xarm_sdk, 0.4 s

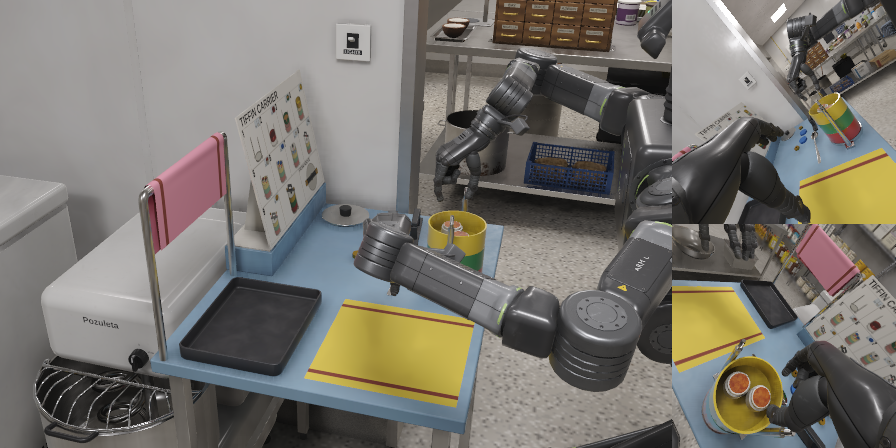R 395 -58 1023, 0 2 -100, 88 47 1, 29, tips 15 16 125, 15 77 126, 6 43 74, -10 40 66, -22 40 59. L 449 249 1028, 9 -49 -86, -15 85 -50, 96, tips 15 12 123, 21 -106 124, 4 -106 125, -13 -107 122, -28 -104 102. Base. Camera 234 1314 1642, 26 -85 -45, -96 -29 0
right.set_servo_cartesian([395.1, -57.7, 1022.5, 179.4, -1.0, 118.1])
right.set_gripper_position(255)
right.move_thumb(15.1, 16.4, 124.6)
right.move_index(14.5, 77.1, 125.8)
right.move_middle(6.4, 43.4, 74.0)
right.move_ring(-10.0, 40.0, 65.9)
right.move_little(-21.6, 39.6, 59.3)
left.set_servo_cartesian([448.9, 248.9, 1028.1, -149.9, 0.0, -169.9])
left.set_gripper_position(850)
left.move_thumb(15.0, 12.0, 123.1)
left.move_index(21.1, -105.7, 124.2)
left.move_middle(4.0, -106.2, 125.3)
left.move_ring(-12.6, -106.9, 121.5)
left.move_little(-28.2, -104.4, 102.2)
base.move(0.0, 0.0, 0.0)

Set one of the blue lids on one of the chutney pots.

right.set_servo_cartesian([427.6, -71.0, 1066.7, 179.3, -0.9, 113.0])
right.set_gripper_position(263)
right.move_thumb(15.1, 15.4, 124.6)
right.move_index(15.5, 78.1, 125.8)
right.move_middle(6.4, 43.4, 74.2)
right.move_ring(-10.0, 39.9, 65.9)
right.move_little(-21.4, 39.6, 59.4)
left.set_servo_cartesian([448.4, 249.1, 1029.0, -149.9, 0.1, -169.9])
